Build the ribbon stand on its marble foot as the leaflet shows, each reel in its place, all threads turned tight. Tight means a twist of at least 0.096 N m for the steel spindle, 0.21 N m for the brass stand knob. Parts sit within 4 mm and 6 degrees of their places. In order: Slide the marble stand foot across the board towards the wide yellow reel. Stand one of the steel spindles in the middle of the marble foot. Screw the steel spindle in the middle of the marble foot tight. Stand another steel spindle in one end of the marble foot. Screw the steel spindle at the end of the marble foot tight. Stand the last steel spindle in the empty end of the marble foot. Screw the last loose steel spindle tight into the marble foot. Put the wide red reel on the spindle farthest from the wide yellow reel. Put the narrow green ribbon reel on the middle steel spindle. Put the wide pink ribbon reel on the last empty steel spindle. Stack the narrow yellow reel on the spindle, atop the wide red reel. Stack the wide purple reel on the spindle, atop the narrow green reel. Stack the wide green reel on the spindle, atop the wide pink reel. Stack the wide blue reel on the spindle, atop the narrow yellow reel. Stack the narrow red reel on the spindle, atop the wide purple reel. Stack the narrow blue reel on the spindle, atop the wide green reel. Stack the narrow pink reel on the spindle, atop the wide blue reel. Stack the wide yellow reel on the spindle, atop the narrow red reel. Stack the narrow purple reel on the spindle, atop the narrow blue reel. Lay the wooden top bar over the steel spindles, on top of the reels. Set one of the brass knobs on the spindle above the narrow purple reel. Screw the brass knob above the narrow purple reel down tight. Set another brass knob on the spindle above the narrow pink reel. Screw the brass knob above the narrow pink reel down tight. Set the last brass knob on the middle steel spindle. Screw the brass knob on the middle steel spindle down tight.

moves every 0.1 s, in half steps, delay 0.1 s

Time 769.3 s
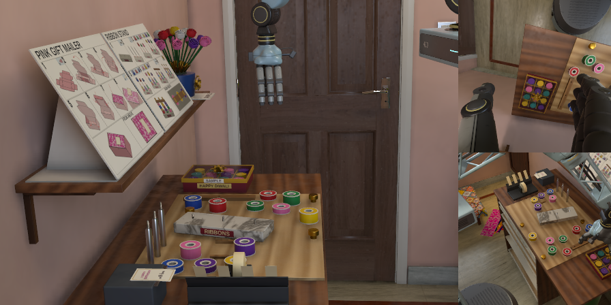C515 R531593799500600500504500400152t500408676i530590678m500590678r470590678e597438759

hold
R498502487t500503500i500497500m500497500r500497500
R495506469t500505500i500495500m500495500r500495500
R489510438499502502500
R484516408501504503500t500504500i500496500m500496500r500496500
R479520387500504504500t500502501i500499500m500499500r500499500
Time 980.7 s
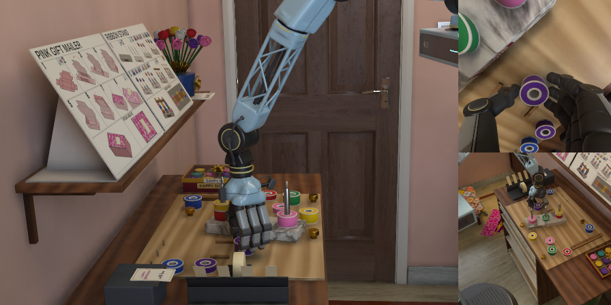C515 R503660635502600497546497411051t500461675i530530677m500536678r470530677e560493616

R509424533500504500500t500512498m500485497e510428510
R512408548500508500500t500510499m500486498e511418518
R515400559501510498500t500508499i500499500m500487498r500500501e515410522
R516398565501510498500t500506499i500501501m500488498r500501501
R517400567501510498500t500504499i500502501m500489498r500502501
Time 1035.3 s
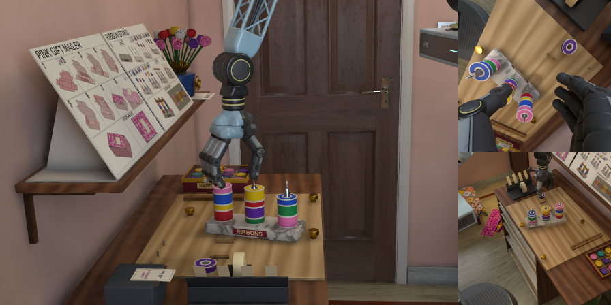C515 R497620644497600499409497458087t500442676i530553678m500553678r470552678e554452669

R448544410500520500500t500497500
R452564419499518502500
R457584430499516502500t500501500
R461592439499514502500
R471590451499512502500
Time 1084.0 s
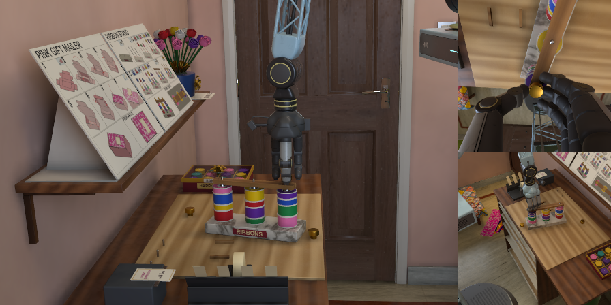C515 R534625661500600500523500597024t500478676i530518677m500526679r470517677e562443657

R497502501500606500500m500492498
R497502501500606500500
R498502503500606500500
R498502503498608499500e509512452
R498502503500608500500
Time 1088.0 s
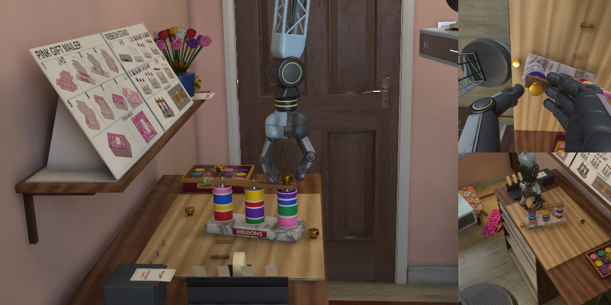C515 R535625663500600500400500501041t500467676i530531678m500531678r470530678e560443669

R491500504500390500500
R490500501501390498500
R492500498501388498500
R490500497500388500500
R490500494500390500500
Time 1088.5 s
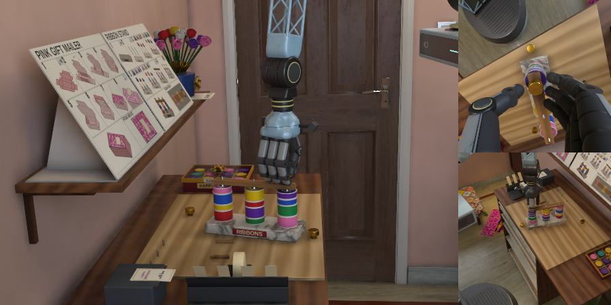C515 R532625663501600501448501415041t500467676i530531678m500531678r470530678e558444680

R492498491500390500500
R495498488498392499500
R499500490498396499500
R501502491500400500500e496520555
R503500490500402500500e497518549
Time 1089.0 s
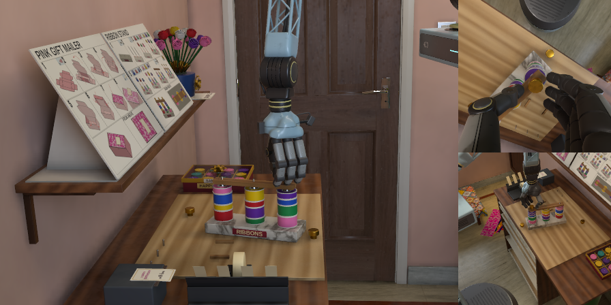C515 R531625661501600500543500410041t500467676i530531678m500531678r470530678e556448694

R506500490500406500500e498516540
R507500492498422499500
R506500494498444499500
R504500498500470500500
hold
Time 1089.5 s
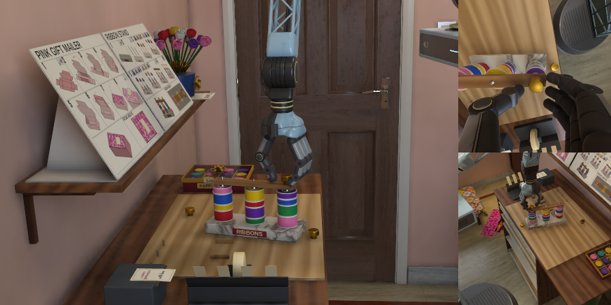C515 R532625659501600500591500459041t500467676i530531678m500531678r470530678e556452704

hold
hold
Rt500503500i500498500m500497500r500498500
R500500500t500506500i500495500m500494500r500495500
hold
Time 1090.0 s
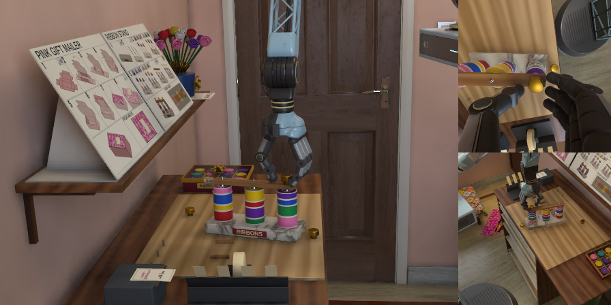C515 R532625659500600501592500460038t500468676i530530678m500530678r470530678e556452704

Rt500506500i500495500m500494500r500495500
Rt500506500i500495500m500494500r500495500
Rt500506500i500495500m500494500r500495500
Rt500505500i500495500m500494500r500495500
Rt500505500i500495500m500494500r500495500
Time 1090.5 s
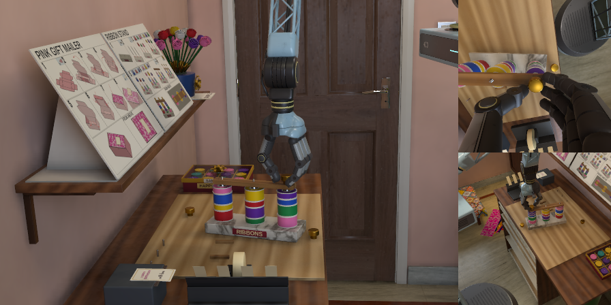C515 R532625659500600501592500460021t500477676i530522678m500521679r470522678e556452704

Rt500505500i500495500m500499499r500495500
Rt500501500i500495500r500495500
Ri500499500r500495500
Rr500495500
Rr500495500
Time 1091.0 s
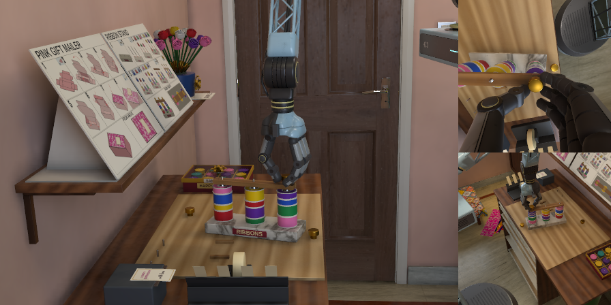C515 R532625659500600501592500460018t500479676i530519678m500521678r470515678e556452704

Rr500495500
Rr500495500
Rt500506498i500497499m500498499r500498499
Rt500514495i500493498m500493498r500496498
Rt500521491i500489496m500489496r500493496
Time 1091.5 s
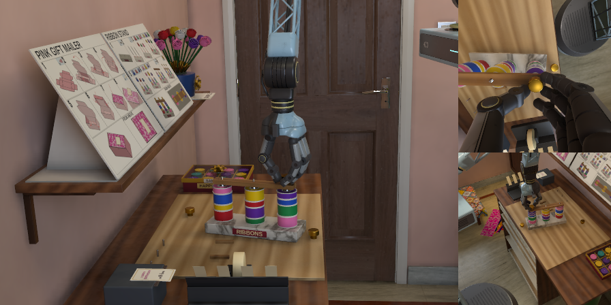C515 R532625659500600501592500460017t500480676i530519678m500521678r470508678e556452704

R500500500500504500500t500521490i500487495m500488496r500492496
R499500502499524502500t500517492i500488496r500495498
R498500503499548502500t500518492i500487496m500487496r500497499
R497498505500572500500t500519491i500487495
R497500510500590500500
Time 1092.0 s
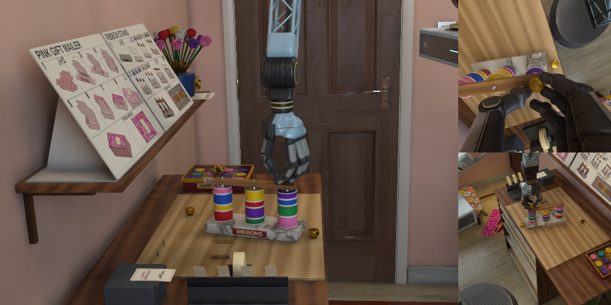C515 R531625659500600500580500440013t500483675i530518678m500520678r470500674e556451702

R499500511500600500500
R500500512500604500500e504482456
R502500513500608500500e504482452
R505500512500612500500e505482447
R507500511500612500500e505484443
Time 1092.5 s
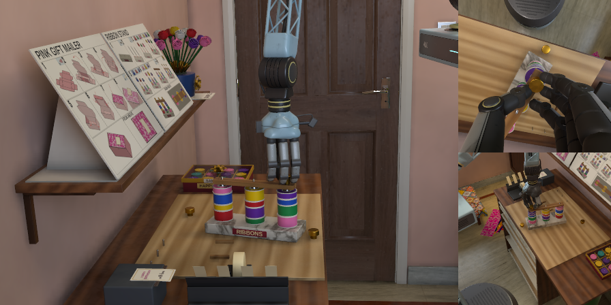C515 R530625662500600500499500400013t500483675i530518678m500520678r470500674e557447692

R508500509502612501500e505486443
R512500507502612501500e506488446
R513500505500612500500e505490450
R512500502500612500500
R513500501501612498500
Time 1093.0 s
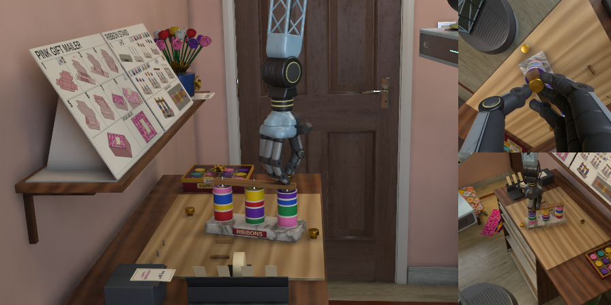C515 R533625665500600499414500448013t500483675i530518678m500520678r470500674e558444680

R514500496501612498500
R512500495500612500500
R511500493500612500500
R510500490500612500500
R507500488500612500500
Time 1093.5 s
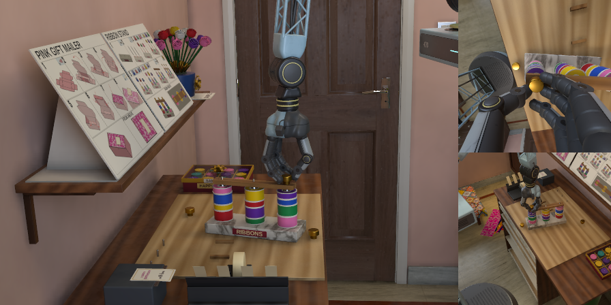C515 R536625665500600500411500546013t500483675i530518678m500520678r470500674e560443670

R505500487500612500500
R502500488500612500500
R501500487498612499500
R498500487498612499500t500518492m500486495
R495500488500612500500
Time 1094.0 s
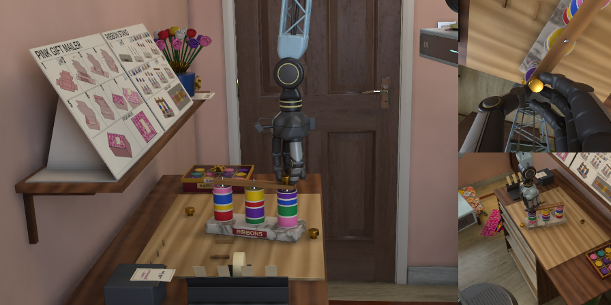C515 R537625661500600500494500600013t500483675i530518678m500520678r470500674e561443661

R493500489501610498500e507504456
R491500492498610499500e506506457
R490500494498610499500e509508452
R489500496500612500500e512510442
R487500499500610500500e512514438
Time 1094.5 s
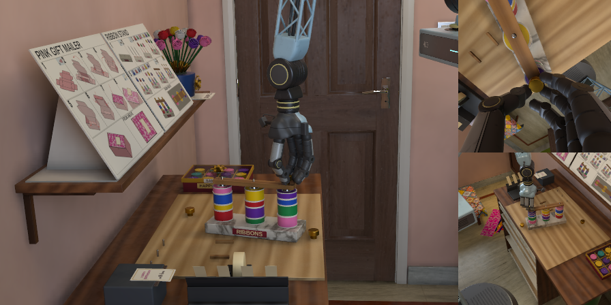C515 R535625659500600500582500558013t500483675i530518678m500520678r470500674e563444649

R487500502500608500500e513516436
R489500503500598500500e512518442
R493500505500582500500e511516453
R494500506500560500500e507512467
R497500505500542500500e505508480
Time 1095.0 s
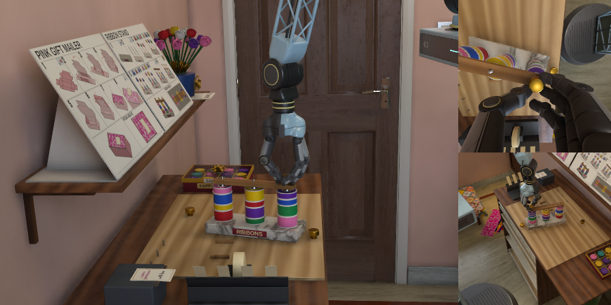C515 R532625659500600499597500475013t500484675i530517677m500520678r470500674e567448634

R500500504502526501500
hold
R501500503500504500500
hold
Rt500517493i500489497
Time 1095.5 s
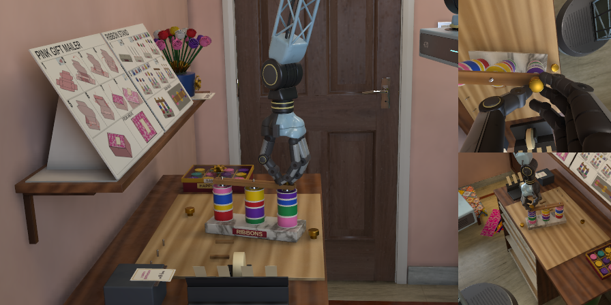C515 R532625659500600500592500462012t500484675i530517677m500520678r470500674e568450630

Rt500508497i500495499m500493498
Rt500499500i500499500m500499500
Ri500501500m500501500r500501500
R502500501
R502494501t500500499i500501499m500500499r500502500
R502486501t500499499i500502499m500501499r500503500
R502484501t500496500i500505500m500505500r500507501
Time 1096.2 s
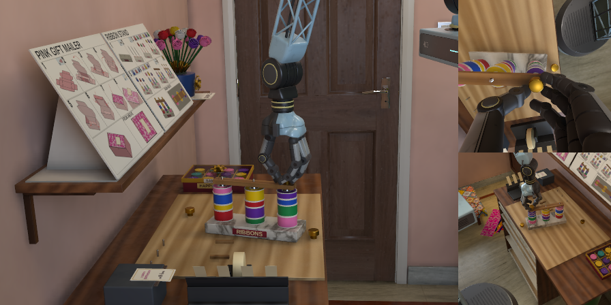C515 R532624659500600500592500461018t500480676i530519678m500522678r470501674e568449630

R500490500t500491500i500510500m500509500r500517503
Rt500486500i500512500m500511500r500523503
Rt500489500i500509500r500519503
Rt500494500m500504500r500514501
Ri500501501m500501500r500508501
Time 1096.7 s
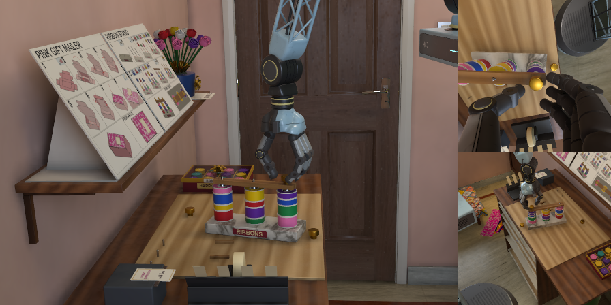C515 R532623659500600500592500461042t500468675i530531678m500534678r470525677e569448630

Rt500495502i500508503m500504502r500512503
Rt500478506i500534504m500520505r500535505
Rt500461506i500558498m500537504r500567496
Rt500450500i500578479m500542500r500576482
Rt500459495i500552481m500537495r500552481
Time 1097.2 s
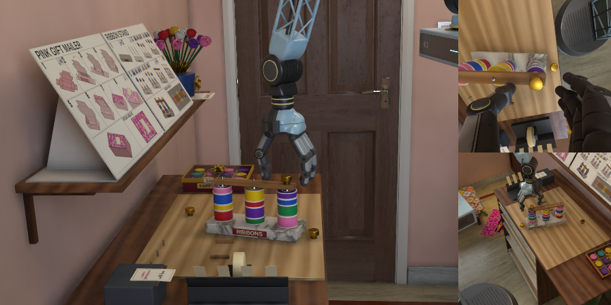C515 R532623659500600500592500461097t500441682i530577681m500561683r470579681e569448630

Ri500524487r500522488
Rt500487495i500513490r500513490
Ri500510492r500511491
Rt500498499m500500499
R502496501500492500500t500503500m500496500
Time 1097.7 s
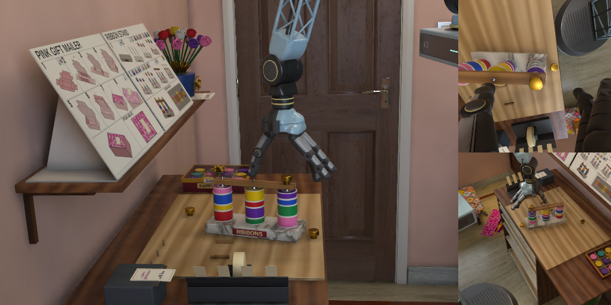C515 R532623659500600500592500461152t500408676i530623659m500590678r470623659e569448630

R503492499500480500500t500507500i500502498m500493500r500501499
R505484499497464501500t500509500m500491500
R508476498497448501500t500510499m500490500
R512472500498438499500t500509499m500490500
R513470498498434499500t500508500m500490500
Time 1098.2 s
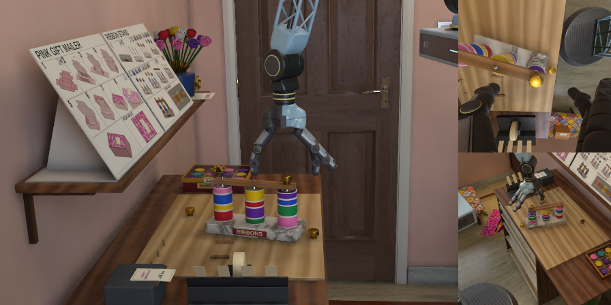C515 R533619659500600499600500491134t500420676i530622660m500577678r470625657e570443634

R512470495497432498500t500506500m500489500
R511470497497432498500t500506500m500489500
R512470500498432496500t500507500m500489500
R511470497499432497500t500508500m500489500
R512474495499432497500t500508500m500489500
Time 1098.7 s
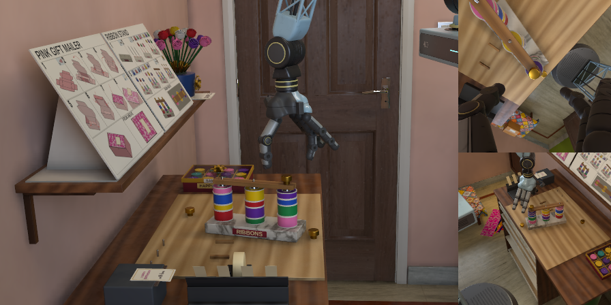C515 R537611658503600497585499552108t500429676i530622660m500561678r470625657e573435642

R511476497498432496500t500508500m500489500
R511482497498432496500t500509500m500495500
R509488496499430497500t500509499m500495500
R512494495499430497500t500509499
R512496495499430497500t500509500m500498500
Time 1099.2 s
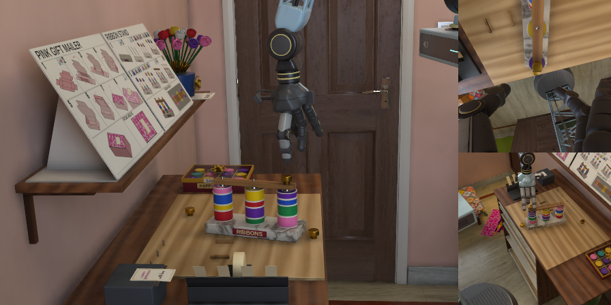C515 R540606657507600499536498593085t500441676i530622660m500549678r470625657e576429646

R511498497499430497500t500499500m500497500
R511500497502430497500t500505500i500501499m500488499r500497503
R512500495502430497500t500502500i500503497m500500499r500499500
R513500494502430497500t500505500m500503500r500500499
R514500496501432498500i500505496r500502498
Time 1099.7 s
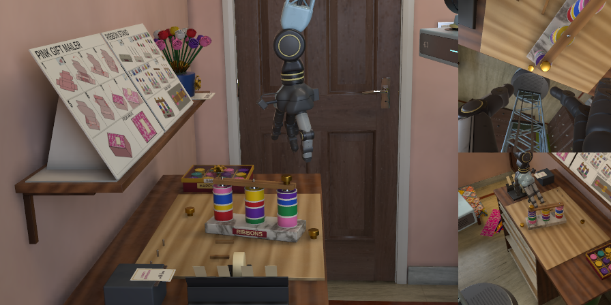C515 R543606656508600505471497596073t500447676i530621660m500543678r470623659e576428647

R513500498501432498500
R512500495503430499500i500503497
R512502495504430498500
R514510496504430498500
R514520496503430499500
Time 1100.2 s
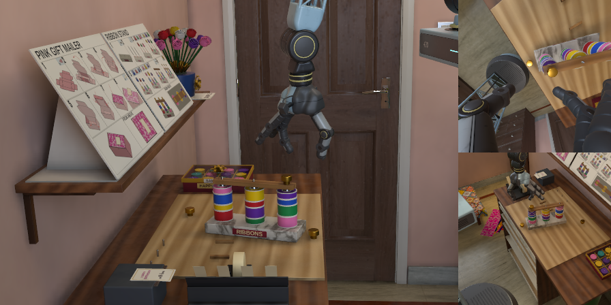C515 R546606655504599511419497558074t500449676i530625657m500547678r470625656e578427645

R514532496502432501500
R512544495502436501500
R511554497504438500500
R511560497504440500500
R511562497502440501500
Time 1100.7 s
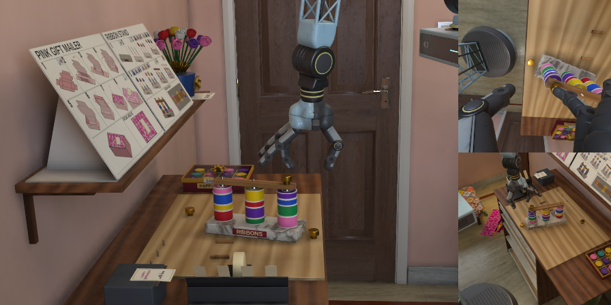C515 R549617654497599514400497500074t500449676i530625657m500547678r470625656e575434639

R513562498501440503500
R512564500501440503500
R513564498502440504500
R511564497502440504500e505582411
R513562498502440504500e513588408
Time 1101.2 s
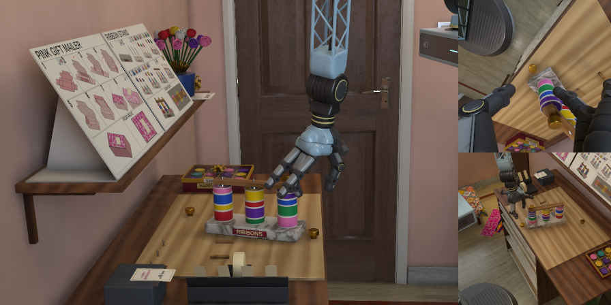C515 R552634653488599511415496447074t500450676i530625657m500547678r470625656e571451624

R510560499501446503500e512588419
R507558500501454503500
R502552501502470501500
R499544502502486501500
R496526502
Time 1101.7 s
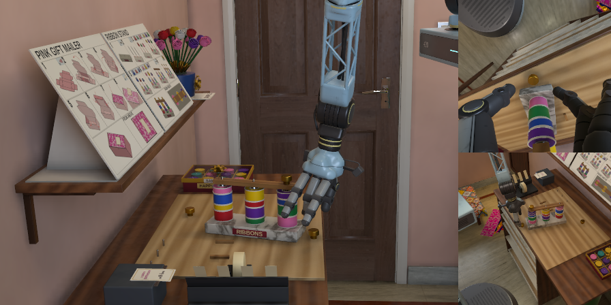C515 R553649653483598506443496418074t500450676i530625657m500547678r470625656e573473605

hold
hold
R497516501m500499500
R494532503t500504500m500496500
R493540505t500508500m500492500
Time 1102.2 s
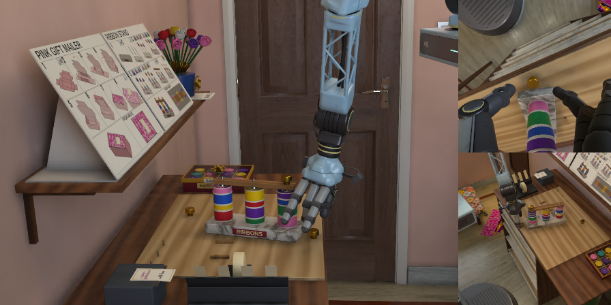C515 R552654653483598506444496417074t500450676i530625657m500547678r470625656e572478604

R494536503t500511500m500490500
R496530502t500512500m500489500
R496522502t500512500m500489500
R496514502t500512500m500488500
R499508502t500512500m500488500
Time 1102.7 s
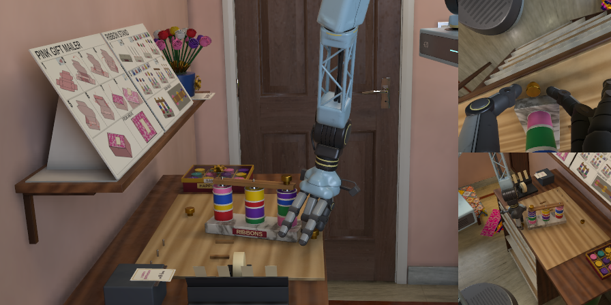C515 R551662654483598507444496418045t500464676i530625657m500532678r470625656e570487604

Rt500512500m500489500
Rt500504499i500499501m500495499r500499501
Rt500507497i500494505m500490496r500493506
Rt500511496i500493506m500483493
Rt500512496i500492506m500482493r500492506
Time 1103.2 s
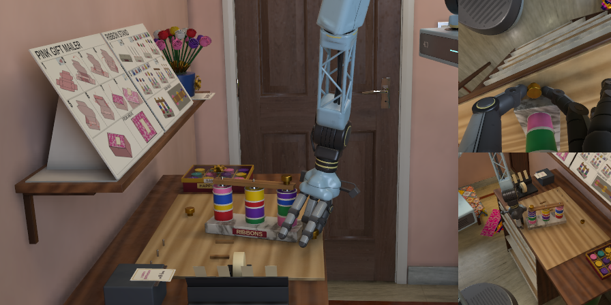C515 R551663654483598506444495418025t500474676i530622659m500522677r470622660e570489604

Rt500513496i500492506m500481493r500492506
Ri500492506r500492506
R500496500i500492505r500492505
R500480500i500492505r500492505
R500458500i500492505r500492505
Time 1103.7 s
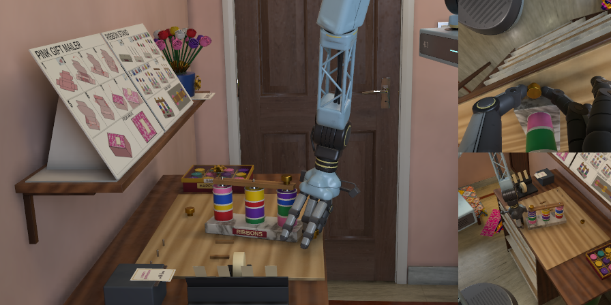C515 R551662654483598506444496418023t500474675i530609668m500521677r470609668e570488604

R500432500i500492505r500492505
R500410500i500492505r500492505e519408515
R499392502i500493504r500493504e539396500
R499380502e560394488
R491376504500500500500e565394491
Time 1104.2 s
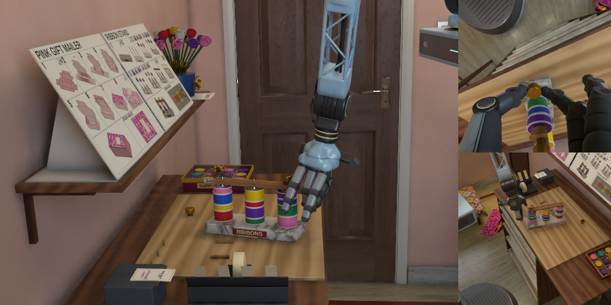C515 R551640654482598506444495417023t500474675i530598675m500521677r470598675e575469605

R477382508e557398509
R451408521e517410551
R426436533e479424594
R403464544e459462587
R392484549e453496570
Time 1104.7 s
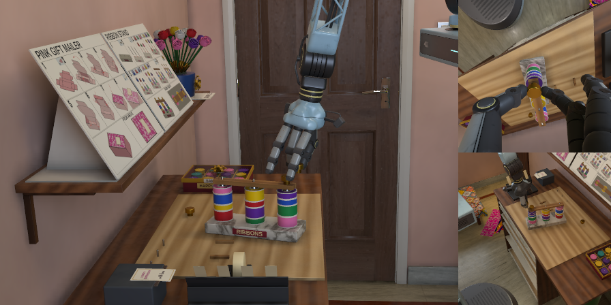C515 R539616659482598506444495417023t500474675i530597676m500521677r470597676e583444614

R390496548e450518555
R385500547e455534534
R384504549e459550516
R386508550e458562508
R396512544
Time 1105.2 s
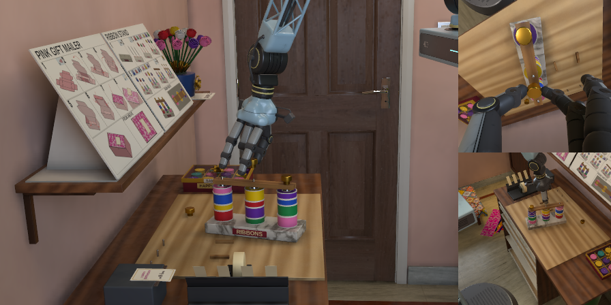C515 R509615672483598506444496418023t500474675i530597676m500521677r470597676e571449626

R408516540
R436520528
R463524516
R485516505
R496506500
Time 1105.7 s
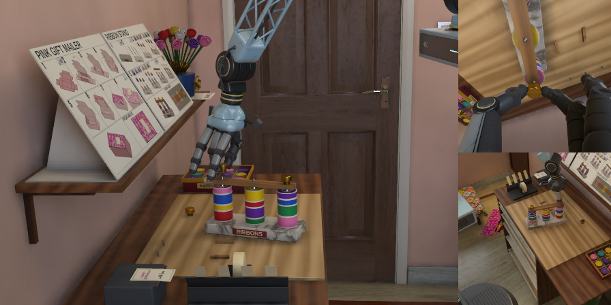C515 R491621679483598506444496418023t500474675i530597676m500521677r470597676e562464628

hold
hold
hold
R502506501
R503512502
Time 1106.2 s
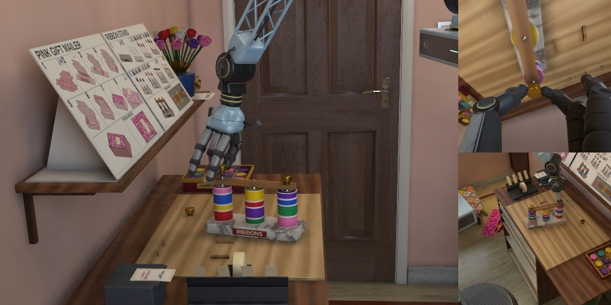C515 R490621679483598506444495418023t500474675i530597676m500521677r470597676e561465628

R503514502
R502512501
R502510501
R502510501
hold
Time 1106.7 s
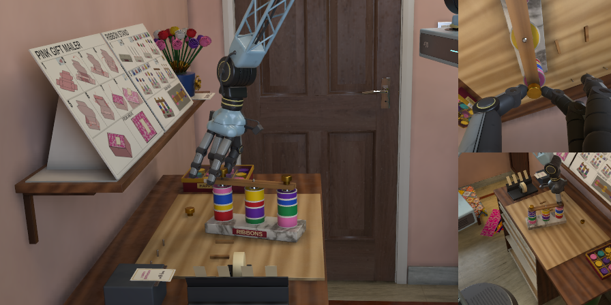C515 R491624679482598506444495418023t500474675i530597676m500521677r470597676e560466629

hold
R500496500
R500484500
R499484502
hold
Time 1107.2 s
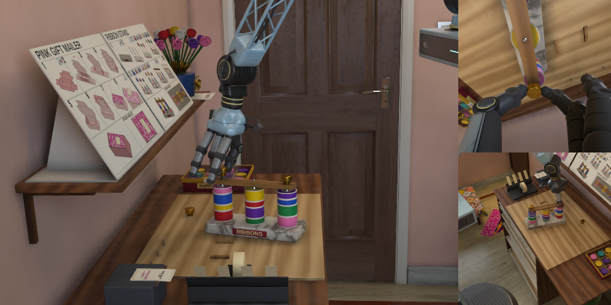C515 R491622679482598506444495418023t500474676i530597676m500521677r470597676e561465628

hold
hold
R501502498500500504500
R503502499502500508500
R502502501502498513500
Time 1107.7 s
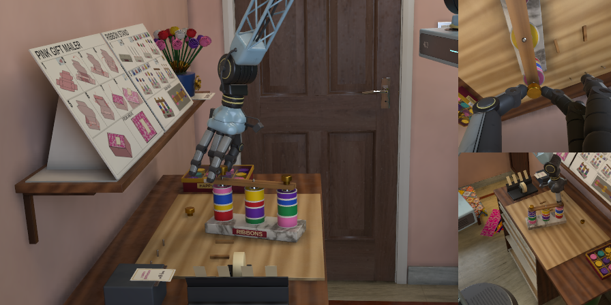C515 R491622679481598506444494418023t500474676i530597676m500521677r470597676e561464629

R502504501502498513500e494474538
R501506503501500510500
R502510501501500505500e494490527
R503512499e493500517
R502512501e493506508
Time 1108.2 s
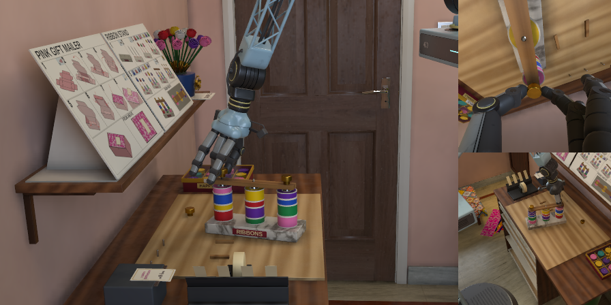C515 R491624679473596508445491417023t500474676i530597676m500521677r470597676e560460636

R502508501e496504502
Re498502503
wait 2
Ri500499500m500486496
Rt500500502i500498500m500492499r500499500
Rt500475508i500497501m500516505r500497501
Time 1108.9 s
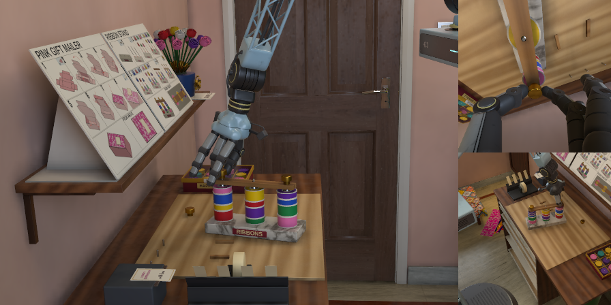C515 R491625679472596508445491417023t500476675i530596676m500523678r470597676e559460637

Rt500448506i500496501m500545505r500495501
Rt500440500i500496502m500553502r500495502
Rt500455494m500549495
Rt500475494
Rt500487495m500516495
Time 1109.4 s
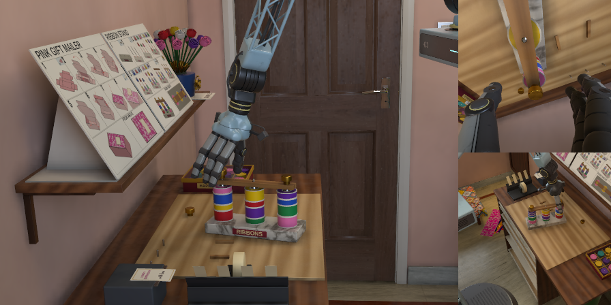C515 R491625679473596508445491417140t500417679i530591678m500580681r470591678e559460637

Rt500492497
R500500500499498502500t500497498i500498500m500500499r500498500
R500498500500488500500t500503499i500494500m500494500r500495500
R501496503501476498500t500507500i500492500m500491501r500492500e499498506
R498494503499460497500t500510500i500491500m500490500r500491500
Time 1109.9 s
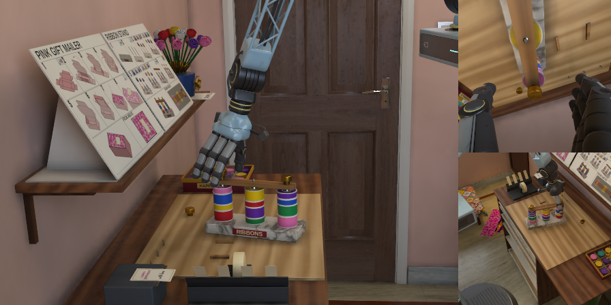C515 R491625679472596506450491414150t500411676i530586679m500585678r470586679e559460638

R499494502499446495500t500510500i500490500m500490500r500490500
R498494503499438495500t500509499i500490499m500490499r500490499
R499494502500434496500t500507499i500489499m500490499r500490499
R499492502501432494500t500506500i500490500m500490500r500490500
R499492502501430494500t500506500i500490500m500490500r500490500
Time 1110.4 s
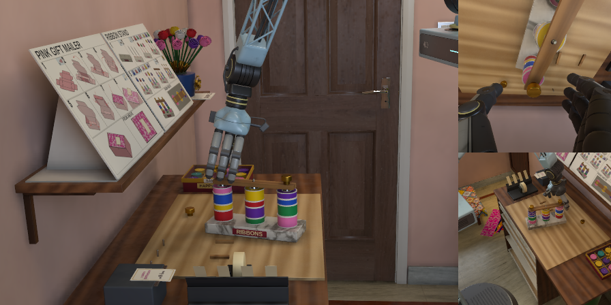C515 R491623679477597492500492400120t500425676i530569678m500568678r470570678e557459644

R499492502503432495500t500508500i500489500m500489500r500489500
R498492503503432495500t500509500i500489500m500488500r500489500
R497492501503432495500t500509499i500489500m500488500r500489500
R497492501505432496500t500509499i500489500m500488500r500489500
R497492501505432496500t500509500i500488500m500489500r500488500
